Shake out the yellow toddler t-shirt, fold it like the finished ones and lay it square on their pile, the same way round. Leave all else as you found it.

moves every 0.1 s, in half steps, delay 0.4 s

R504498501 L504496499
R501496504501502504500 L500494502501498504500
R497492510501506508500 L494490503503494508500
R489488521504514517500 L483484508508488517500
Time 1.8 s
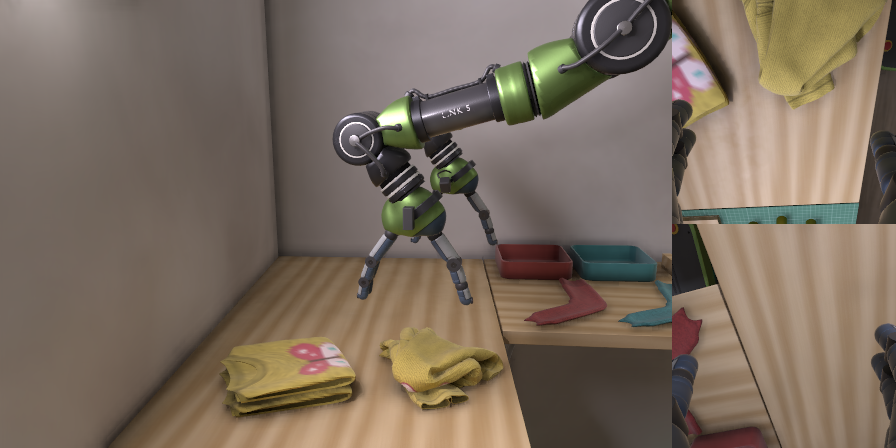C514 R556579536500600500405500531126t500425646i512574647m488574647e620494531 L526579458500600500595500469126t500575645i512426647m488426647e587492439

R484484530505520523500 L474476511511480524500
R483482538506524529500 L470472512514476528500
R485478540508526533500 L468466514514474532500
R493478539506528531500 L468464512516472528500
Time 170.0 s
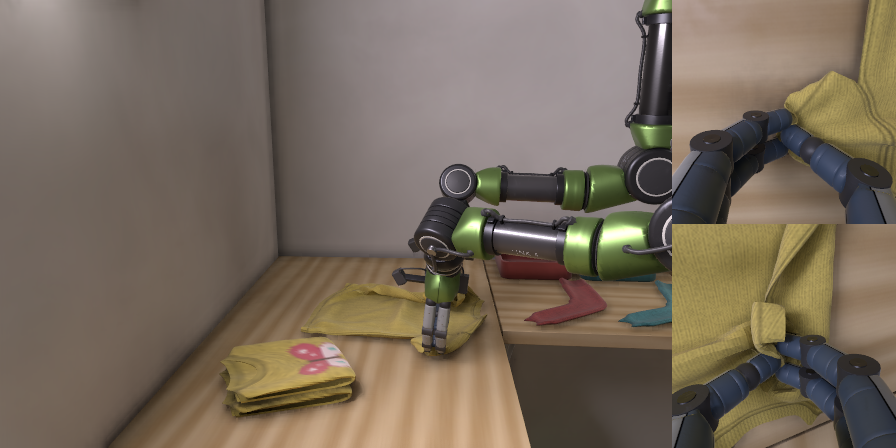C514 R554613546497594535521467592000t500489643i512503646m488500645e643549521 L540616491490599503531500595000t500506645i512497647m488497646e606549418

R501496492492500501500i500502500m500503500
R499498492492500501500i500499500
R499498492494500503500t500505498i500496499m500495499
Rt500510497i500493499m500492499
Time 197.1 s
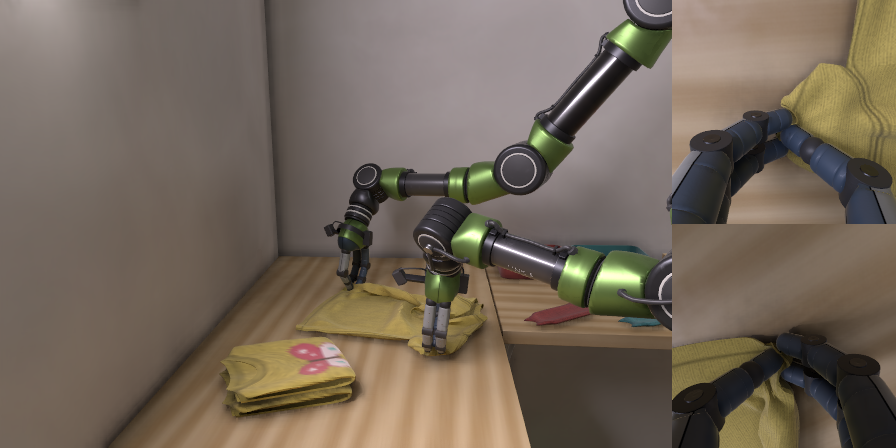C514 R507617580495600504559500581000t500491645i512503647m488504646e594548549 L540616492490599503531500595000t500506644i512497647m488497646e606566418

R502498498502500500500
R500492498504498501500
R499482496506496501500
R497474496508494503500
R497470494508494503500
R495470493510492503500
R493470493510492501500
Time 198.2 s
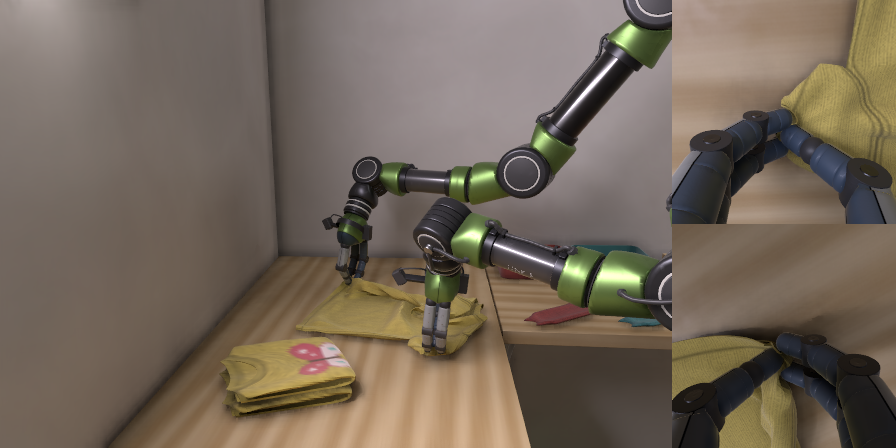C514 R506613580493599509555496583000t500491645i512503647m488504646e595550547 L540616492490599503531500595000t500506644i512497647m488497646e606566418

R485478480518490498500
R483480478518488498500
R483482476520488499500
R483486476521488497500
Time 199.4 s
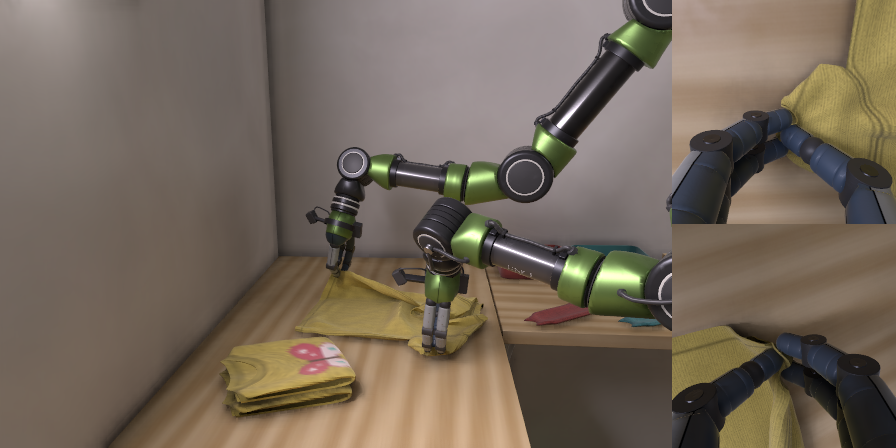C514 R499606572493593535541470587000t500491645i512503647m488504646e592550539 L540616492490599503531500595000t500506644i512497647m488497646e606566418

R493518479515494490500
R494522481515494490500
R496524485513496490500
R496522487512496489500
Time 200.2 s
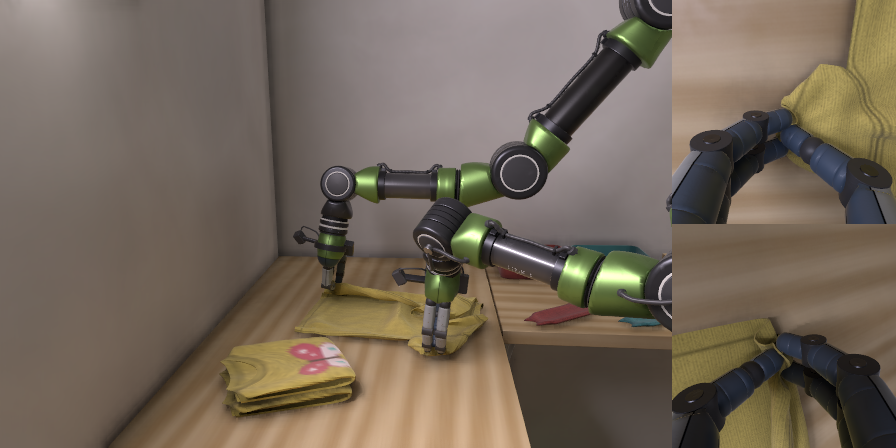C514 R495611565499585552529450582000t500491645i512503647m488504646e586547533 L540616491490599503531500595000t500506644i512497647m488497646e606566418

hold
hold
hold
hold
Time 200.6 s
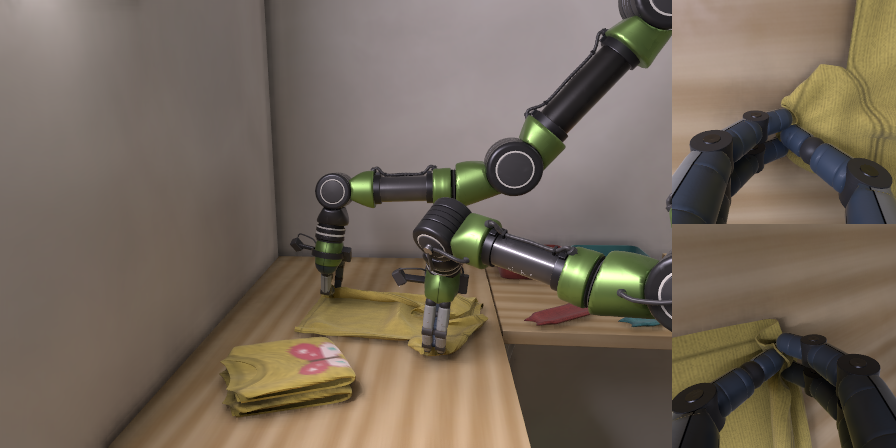C514 R495613565501584555527447580000t500491644i512503647m488504646e583545532 L540616491490599503531500595000t500506644i512497647m488497646e606566418

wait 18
R501498496
R497498492
R494498485502500500500
R490498481
R491498477
R491500475502500500500
R491502475
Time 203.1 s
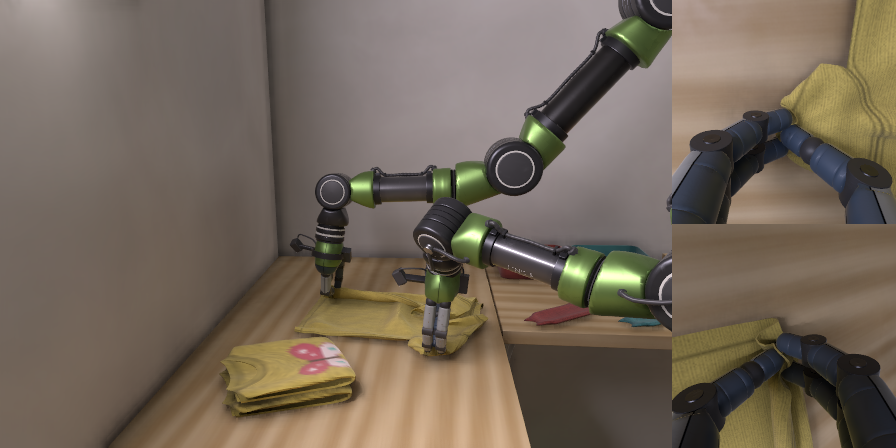C514 R495613564501584555527447580000t500491644i512503647m488504646e583545532 L540616491490599503531500595000t500506644i512497647m488497646e606566418

R491502477
R492502481
R494502483
R498502488
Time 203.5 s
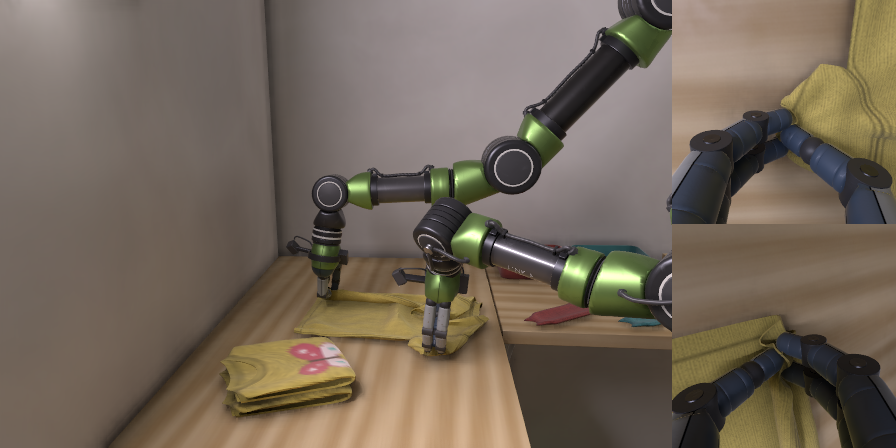C514 R493614560501583556527446580000t500491644i512503647m488504646e581544530 L540616491490599503531500595000t500506644i512497647m488497646e606566418

hold
hold
hold
hold
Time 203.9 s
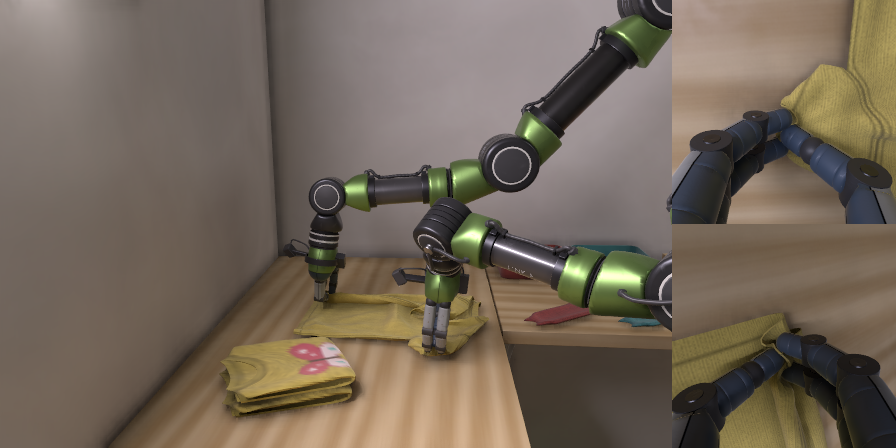C514 R492614558501583556527446580000t500491644i512503647m488504646e580543529 L540616491490599503531500595000t500506644i512497647m488497646e606566418

Rt500527484i500478487m500479488
Rt500515492i500490493m500491494
R502496500t500498499i500507498m500507499
Rt500489501i500515500m500515500
Rt500486502i500516500m500515501
Ri500513501m500513501
Rt500496500i500505500m500505500
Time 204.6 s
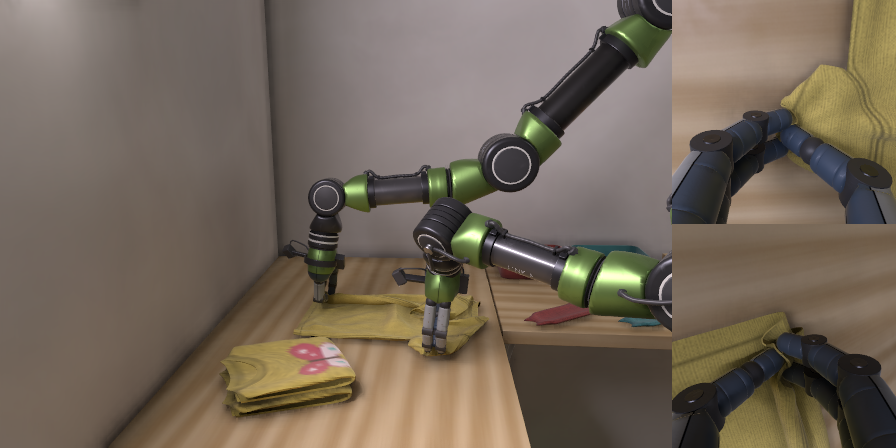C514 R491614557501583556527446580000t500492644i512505646m488506646e580543529 L540616491490599503531500595000t500506644i512497647m488497646e606566418

Rm500501500
Rt500501500i500499500m500499500
hold
R502496498
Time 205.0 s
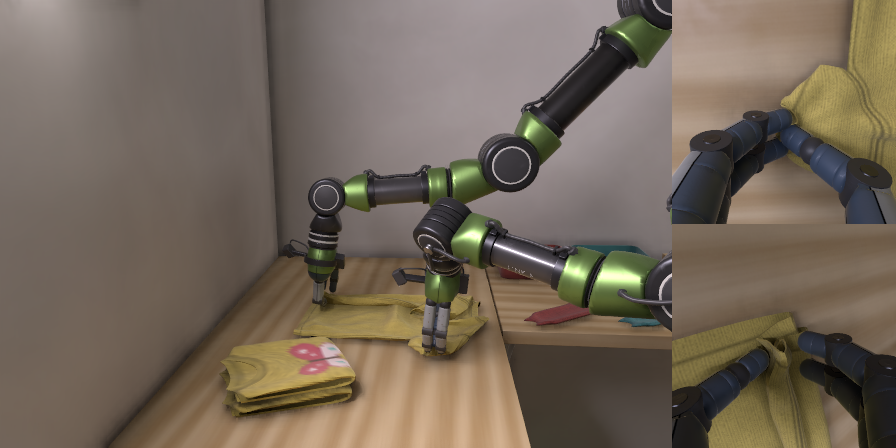C514 R491614557501583556527446580023t500480645i512520646m488519646e580543529 L540616491490599503531500595000t500506644i512497647m488497646e606566418

hold
hold
R502496500
R502494500
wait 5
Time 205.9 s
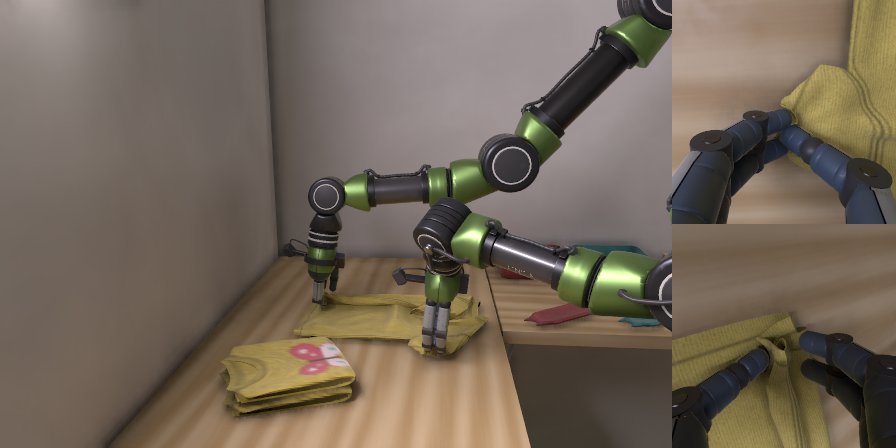C514 R491614557501583556527446580023t500480646i512519646m488519646e580543529 L540616491490599503531500595000t500506644i512497647m488497646e606566418

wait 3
R502492498498498502500
R503486494494498503500
R503474494489498507500
R503464494483498510500
R508454499480496517500
R514452502479494519500
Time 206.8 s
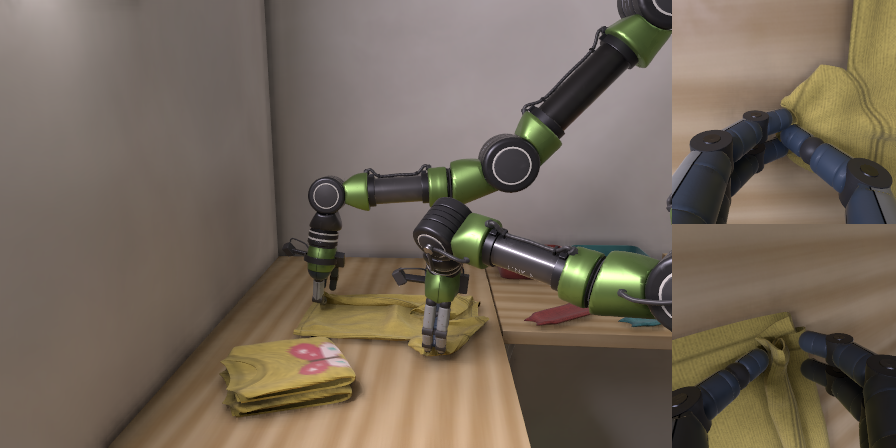C514 R491613557501583556527446580023t500480646i512519646m488519646e580543529 L540616491490599503531500595000t500506644i512497647m488497646e606566418

R514460504484494516500
hold
hold
R500496498500500502500
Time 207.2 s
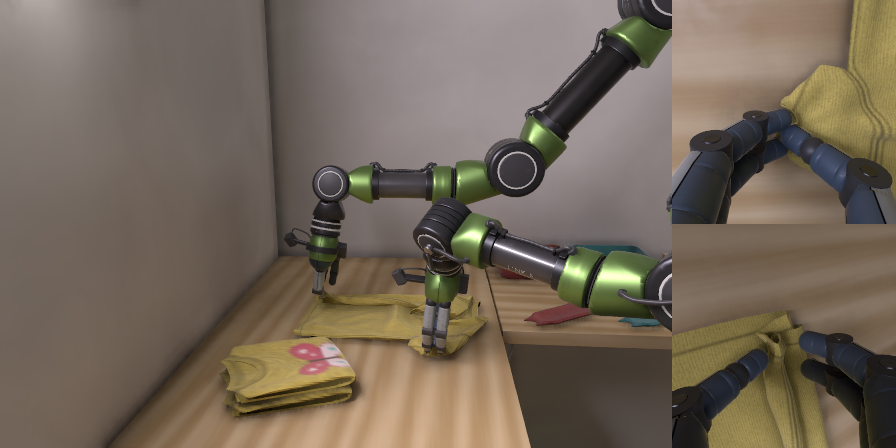C514 R492608556495588548528455585022t500480646i512519646m488519646e586547531 L540616491490599503531500595000t500506644i512497647m488497646e606566418

R500498498
hold
R506494501500500502500t500495500i500504500m500504500
R519476507492496511500t500487500i500513500m500513500
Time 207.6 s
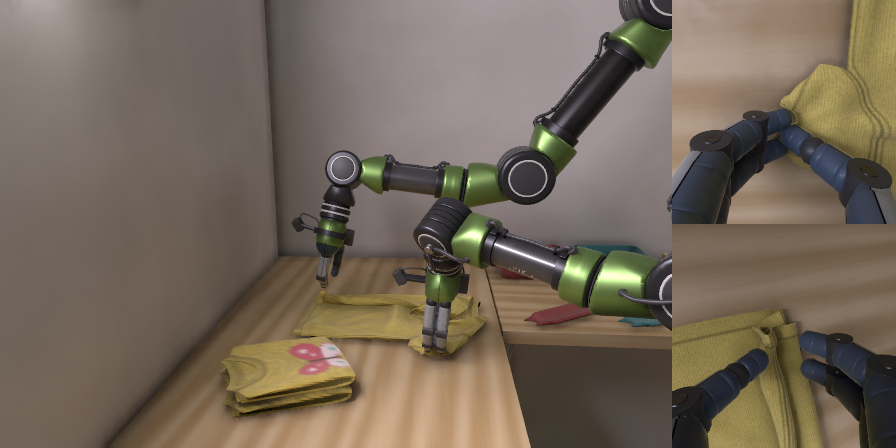C514 R493604556489590543529462588022t500480646i512519646m488519646e589549532 L540616491490599503531500595000t500506644i512497647m488497646e606566418

R537452513485492520500t500479500i500521500m500521500
R552432519480490528500t500475500i500526500m500526500
R562422522480490532500t500473500i500528500m500528500
R566418519480492532500t500480500i500521500m500521500
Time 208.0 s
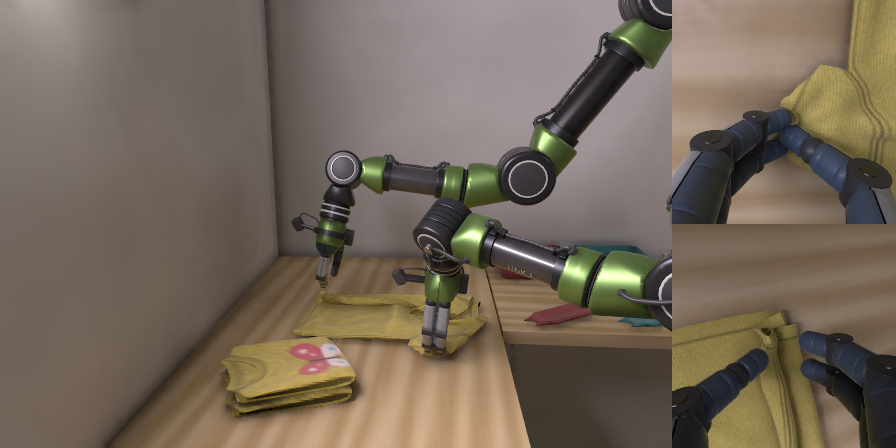C514 R493604556488590543529462588026t500478646i512521646m488521646e590550532 L540616491490599503531500595000t500506644i512497647m488497646e606566418

R568416517482492530500
R571412513484494528500
R575410512486494528500
R580408509486496528500
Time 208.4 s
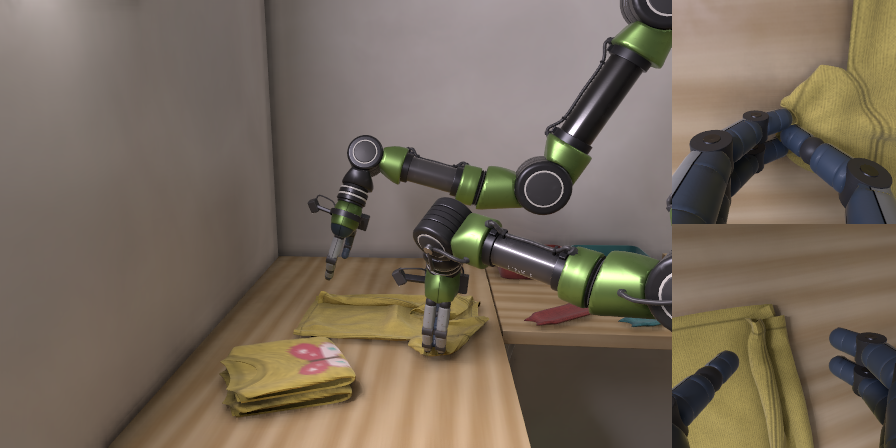C514 R499595559476591534529474592076t500453646i512546647m488546647e600555533 L540616491490599503531500595000t500506644i512497647m488497646e606566418

R582408509486496528500
R574418506489496525500
R562434504491496519500
R540458501494498511500
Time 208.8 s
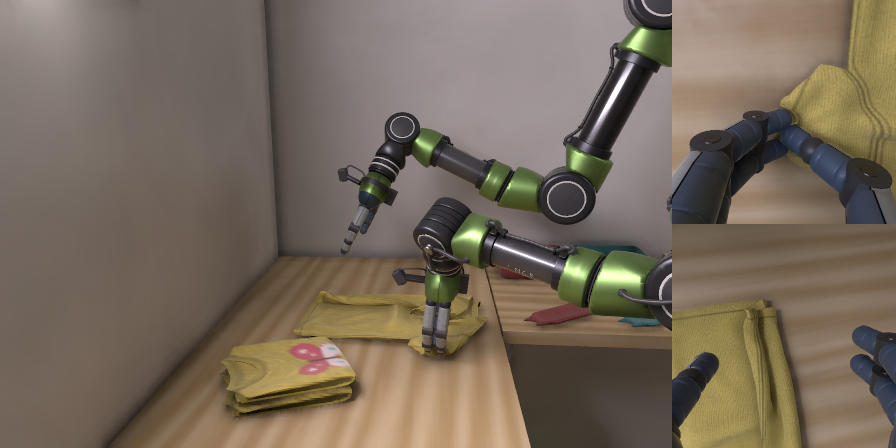C514 R509582561460588524529487595099t500441646i512558647m488558647e612560534 L540616491490599503531500595000t500506644i512497647m488497646e606566418

hold
R508490499
hold
hold
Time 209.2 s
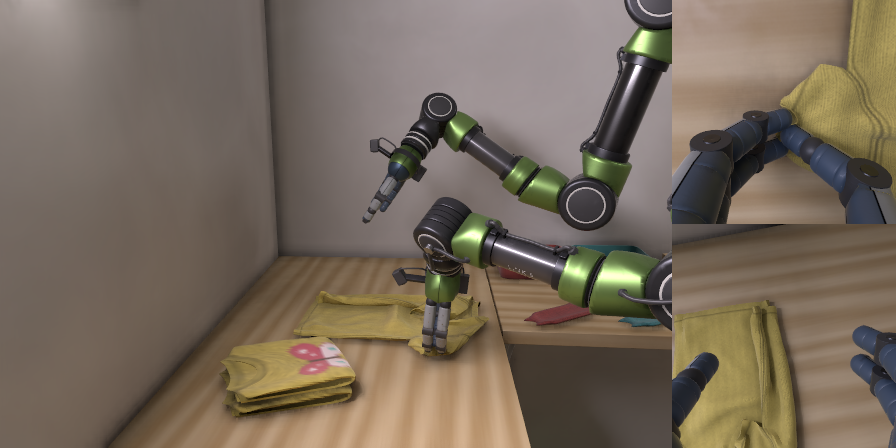C514 R520569562447583517528498596099t500441646i512558647m488558647e621563533 L540616491490599503531500595000t500506644i512497647m488497646e606566418

R505498507500502500500 L502496498
R510498515500504500500 L502490498500498500500
R518500529500506500500 L504482499
R525502540500508500500 L504476501502496502500
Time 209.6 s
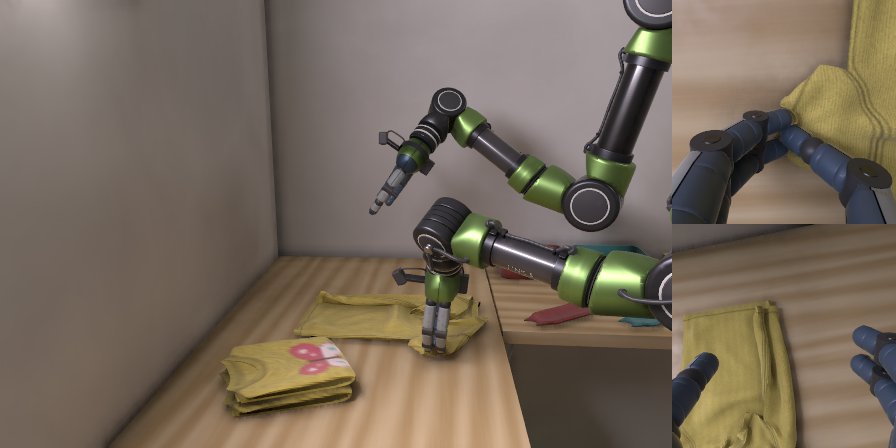C514 R523566562445582516527500596099t500441646i512558647m488558647e623564533 L540616491490599503531500595000t500506644i512497647m488497646e606566418

R530504546500508500500 L504472503502496502500
R532506551500510500500 L504468503501494504500
R533508553500510500500 L505466505499496504500
R535510555500512500500 L505464509497496504500
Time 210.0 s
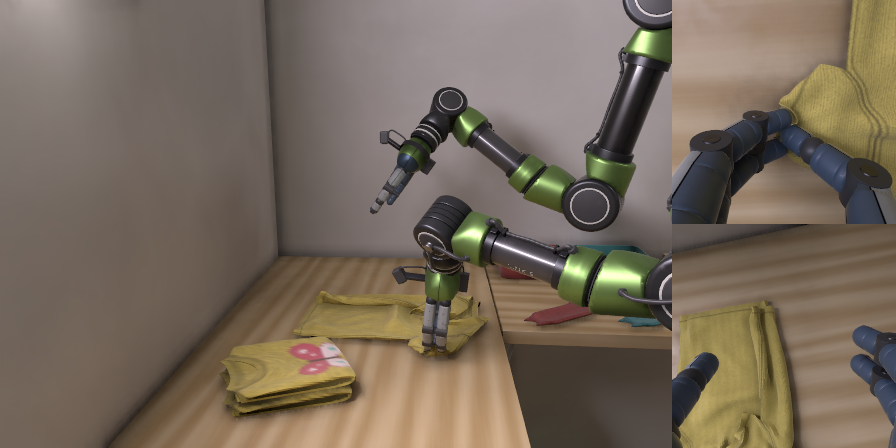C514 R524566565445582517529500596099t500441646i512558647m488558647e623564533 L540614491490599503530500595000t500506644i512497647m488497646e606566417

R536510559500512500500 L506462517495498505500
R538512562500512500500 L509460525493498505500
R538514562500512500500 L510460532493498505500
R540516562502512500500 L511460536493498505500
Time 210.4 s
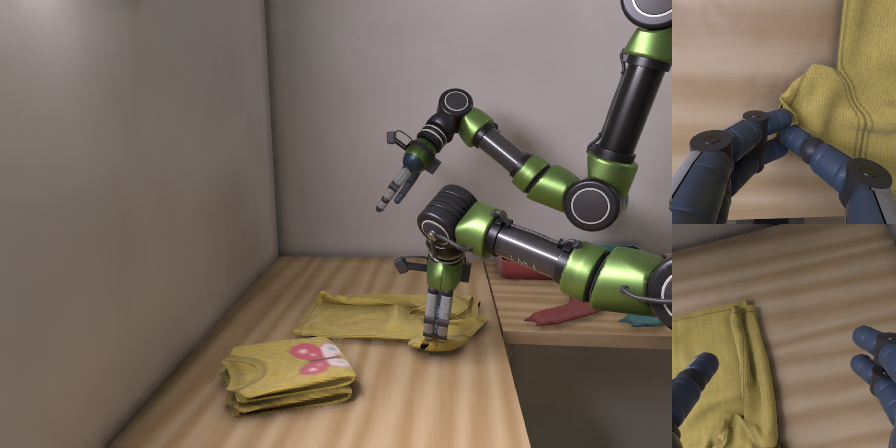C514 R528567572446582519534500594099t500441646i512558647m488558647e625564534 L540610492488599503528500596000t500506644i512497647m488497646e607566417

R540516560502512500500 L513462540491498505500
R540516560502512500500 L514464546489496507500
R543516558500512500500 L517466557487496506500
R543518558500512500500 L520468565487496506500
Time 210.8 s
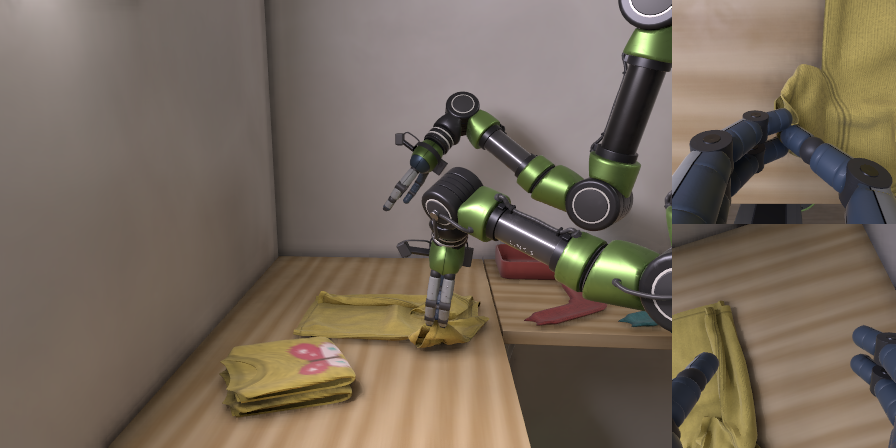C514 R534570583448582523540500592099t500441646i512558647m488558647e627564535 L541603496485599499527504596000t500506644i512497647m488497646e604566420

R538516549500512500500 L521472569487496506500
R529514538500512500500 L521478571485496506500
R519508523 L517486567487498506500
L516494563487498504500
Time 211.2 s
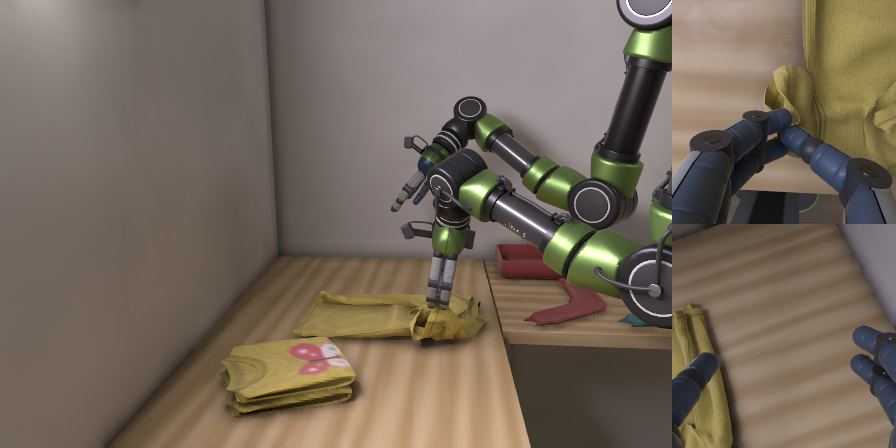C514 R540572592449582526545500589099t500441646i512558647m488558647e629564536 L543599502483598494525510596000t500506644i512497647m488497646e601566424

L514504558487500504500
L515508554488500502500
L515514552488500502500
L514516548488500502500
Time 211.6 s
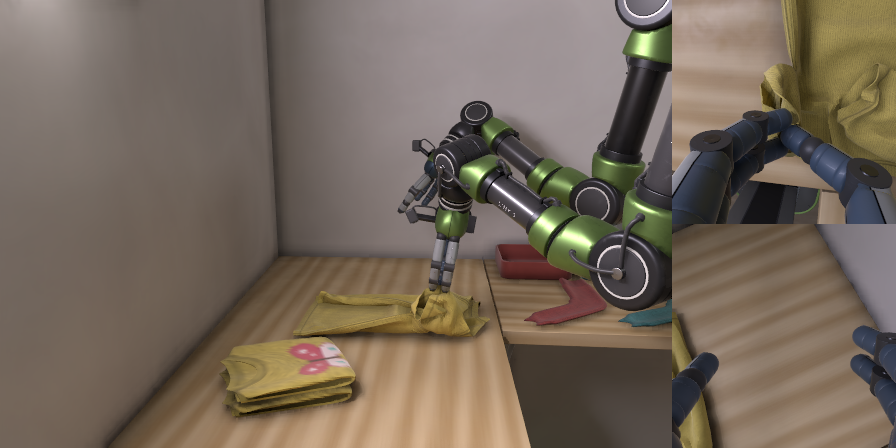C514 R545575599450582529550501586099t500441646i512558647m488558647e630564536 L546595513480597486523519596000t500506644i512497647m488497646e596564434

L512518546488500502500
L511518542488500502500
L511520540488500500500
L511522538490500501500
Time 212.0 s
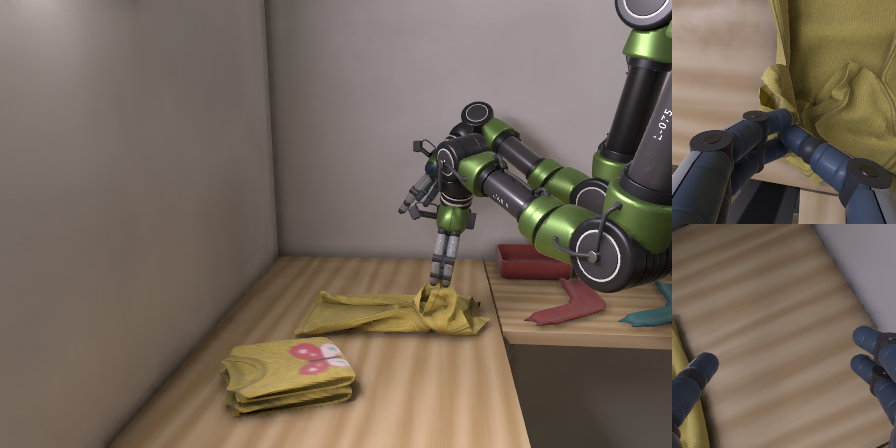C514 R545575600451582529551500586099t500441646i512558647m488558647e630564536 L548597523478595478522527594000t500506644i512497647m488497646e593561445

L509526536490498501500
L510528532490498501500
L508528527490498499500
L507526523492500499500
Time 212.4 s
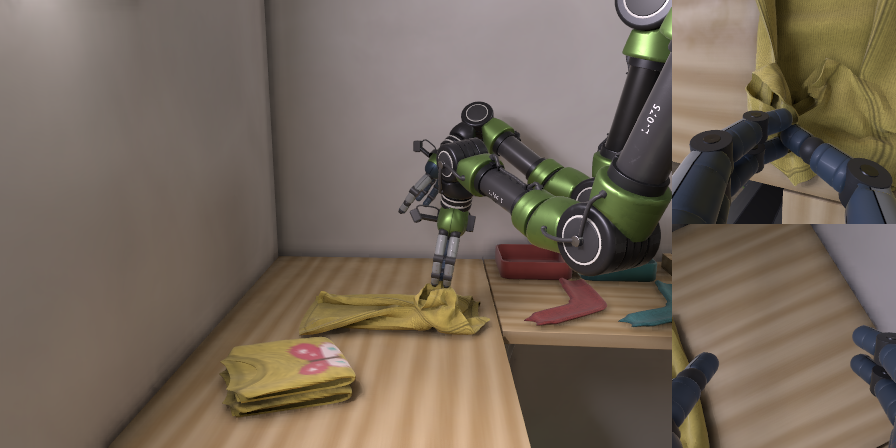C514 R545575600451582529551500586099t500441646i512558647m488558647e630564536 L549599529477593472522533592000t500506644i512497647m488497646e592558451

L506526519492500499500
L506526515
L504526515494498499500
L504526513
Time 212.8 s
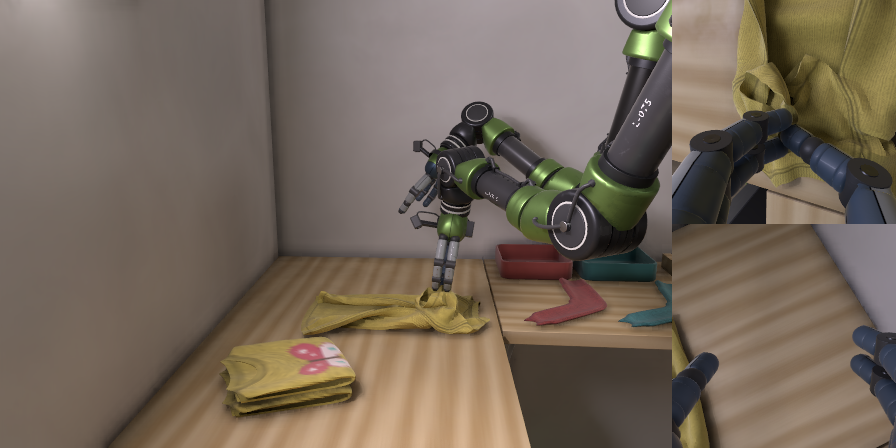C514 R545575600451582529551500586099t500441646i512558647m488558647e630564536 L550604535477591466521539590000t500506644i512497647m488497646e591555458

L503522508496498499500
L503516506
L502510502
hold
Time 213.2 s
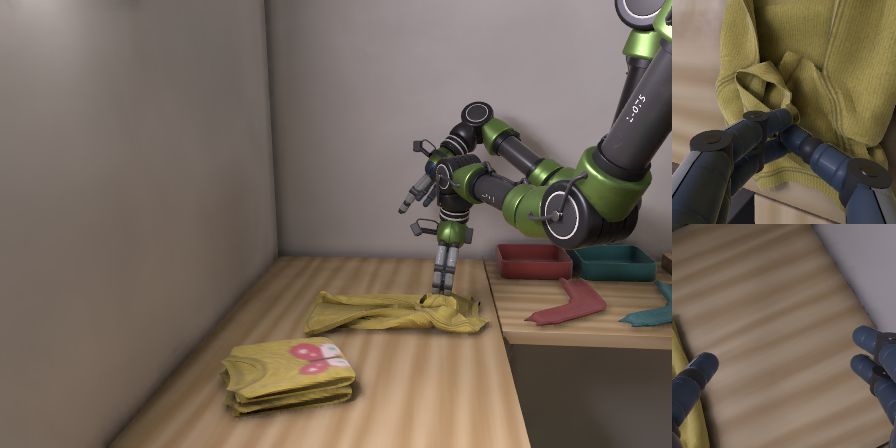C514 R545575600451582529551500586099t500441646i512558647m488558647e630564536 L551608538478590462521542588000t500506645i512497647m488497645e590552463

hold
hold
hold
hold
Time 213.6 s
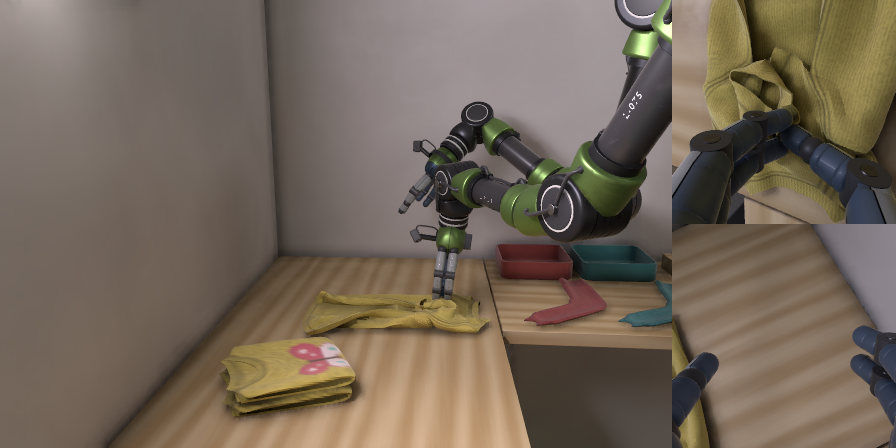C514 R545575600451582529551500586099t500441646i512558647m488558647e630564536 L551611540479589460520544588000t500506645i512497647m488497645e590551465

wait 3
L502498500
L503496506498500500500
L502496512
L502496516
L502496518498500500500
L502498518
L501500520
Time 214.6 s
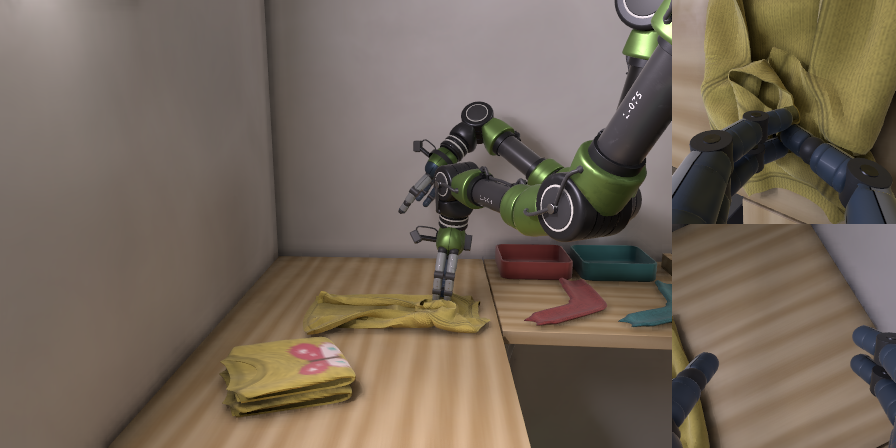C514 R545575600451582529551500586099t500441646i512558647m488558647e630564536 L551612540479589460520544588000t500506645i512497647m488497645e590551465

L502504518
L502506514
L502506512500500502500
hold
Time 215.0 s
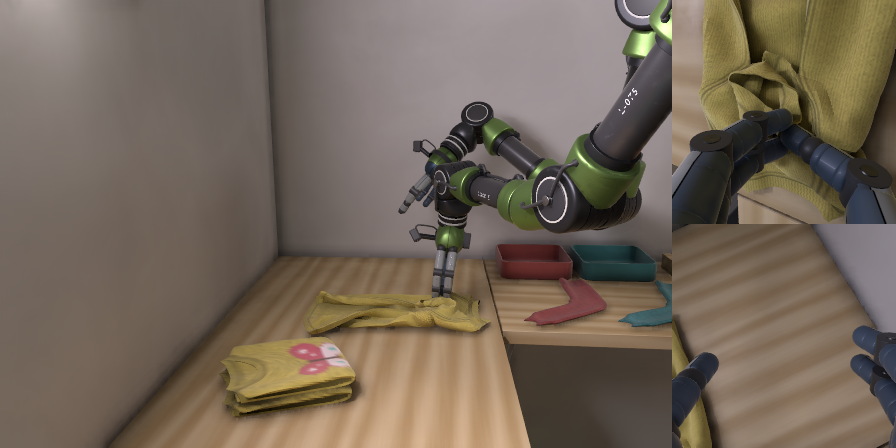C514 R545575600451582529551500586099t500441646i512558647m488558647e630564536 L552611543479589459520545587000t500506645i512497647m488497645e589548469

L502502502
hold
hold
hold
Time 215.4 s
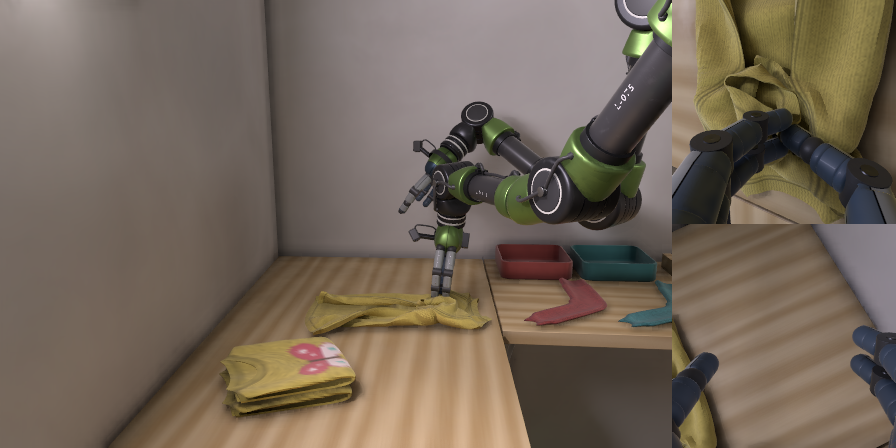C514 R545575600451582529551500586099t500441646i512558647m488558647e630564536 L552612546479589459520545587000t500506645i512497647m488497645e588546472

Lt500476485i500521488m500518490
L500496498t500490493i500506494m500504496
Lt500508500i500489499m500489501
L500494498t500515501i500485499m500483501
Lt500517502i500482500m500482501
L502494498t500511502i500488501m500489501
Lt500504501i500494501m500496501
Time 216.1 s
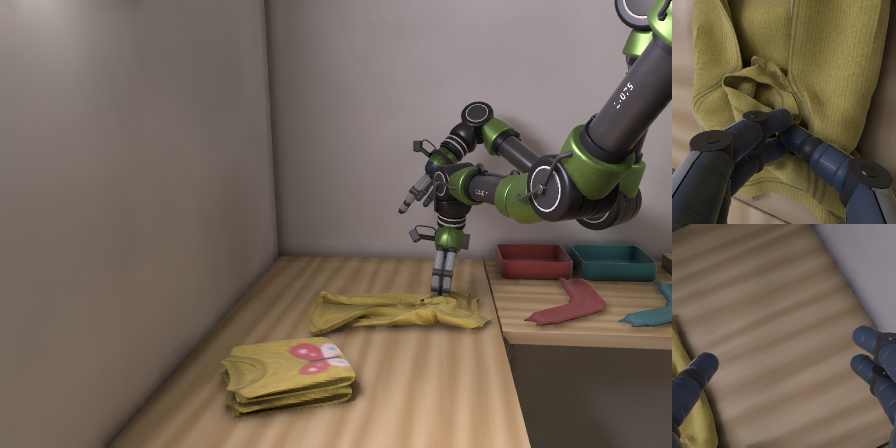C514 R545575600451582529551500586099t500441646i512558647m488558647e630564536 L552613546478588458520546587000t500506644i512496646m488496645e588545473

L503494496i500499500
Lt500499500i500501500m500501500
Li500501500
hold
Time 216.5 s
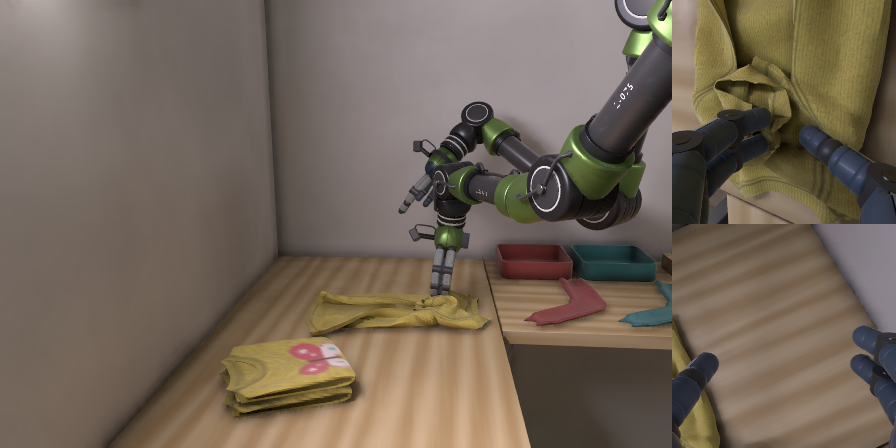C514 R545575600451582529551500586099t500441646i512558647m488558647e630564536 L552612547478588458520546587024t500521645i512481646m488480646e588545473

hold
hold
hold
hold
L501498496
